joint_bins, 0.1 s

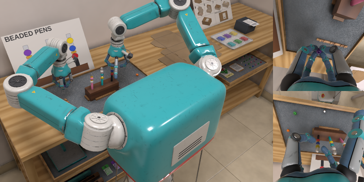R joints 123 45 -99 103 120 -74 24, 419 -83 183, 1 -1 -100, 65 76 -1, 24, tips 0 -19 111, 96 0 109, 0 19 111, -92 0 112. L joints 91 45 -72 86 -85 91 -64, 522 156 116, 0 -1 -100, -55 -84 0, 12, tips 0 13 124, 12 0 124, 0 -12 123, -13 0 124. Torso joints 338. Base. Camera -418 564 930, 56 -52 -65, -65 -76 6

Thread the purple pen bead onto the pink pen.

127 140 125 141 124 132 128 48 128 128 128 128 128 128 128 128 128 127 128 127 135 123 130 129 132 133 136 0 128 128 128 128 128 128 128 128 128 128 128 128 128 128 128 128
